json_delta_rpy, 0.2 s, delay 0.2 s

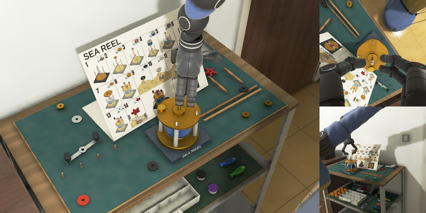R 606 -58 210, 1 0 -100, -62 78 0, 32, tips 0 -28 158, 15 27 160, -15 27 160. Base. Camera 54 594 1039, 49 -49 -72, -70 -72 1

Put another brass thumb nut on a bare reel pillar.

{"arm": {"position": {"x": -13.6, "y": -28.2, "z": -18.1}, "rotation": {"roll": 0.0, "pitch": -0.1, "yaw": 13.4}}}
